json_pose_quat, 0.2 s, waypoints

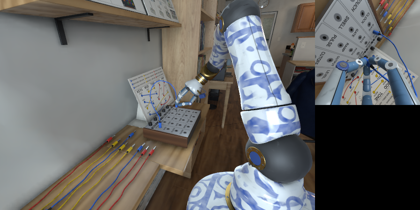R 448 -310 157, 57 37 -73, 71 23 67, 10, tips 0 -11 145, 13 5 146, -13 5 147. Base. Camera 120 356 459, 53 -76 -39, -83 -56 -4
{"arm": {"position": [0.448, -0.310, 0.157], "rotation": [0.144, 0.521, 0.772, 0.335], "gripper": 0.010, "thumb": [0.000, -0.011, 0.145], "index": [0.013, 0.005, 0.146], "middle": [-0.013, 0.005, 0.147]}, "base": [0.000, 0.000, 0.000]}

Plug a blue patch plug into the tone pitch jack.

{"arm": {"position": [0.456, -0.318, 0.132], "rotation": [0.150, 0.521, 0.771, 0.334], "gripper": 0.000, "index": [0.007, 0.004, 0.144], "middle": [-0.008, 0.005, 0.145]}}
